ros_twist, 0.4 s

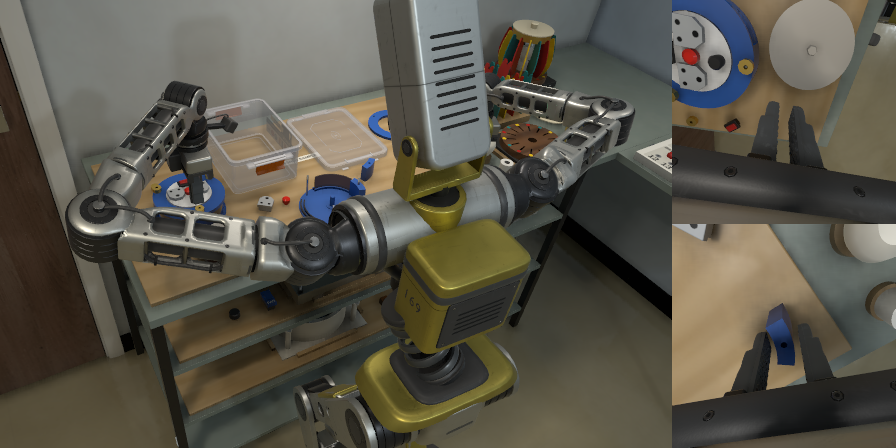R 398 -399 870, 0 0 -100, -35 -94 0, 29. L 372 311 982, 0 0 -100, -100 -2 0, 12. Base. Camera -514 495 1705, 65 -37 -66, -44 -89 7

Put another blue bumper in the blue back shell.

right_twist: {linear: {x: 0.000, y: 0.000, z: -0.001}, angular: {x: 0.00, y: 0.00, z: 0.00}}
right_gripper: {position: 0.000}
left_twist: {linear: {x: 0.000, y: 0.000, z: 0.000}, angular: {x: 0.00, y: 0.00, z: 0.00}}
left_gripper: {position: 0.012}
cmd_vel: {linear: {x: 0.000, y: 0.000}, angular: {z: 0.000}}
